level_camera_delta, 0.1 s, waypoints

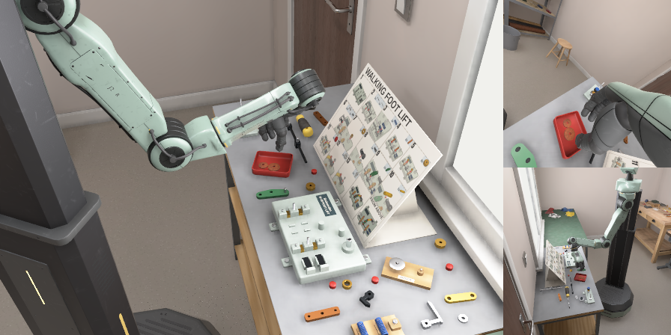R 21 846 1112, -1 100 2, -47 -2 88, 37, tips 19 28 149, 31 84 150, 8 84 150, -13 49 80. Base. Camera 965, -3 65 76, 100 5 0

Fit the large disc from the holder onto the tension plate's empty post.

R515491417500526501504t500498500i500503500m500502500r500500499 B500500500
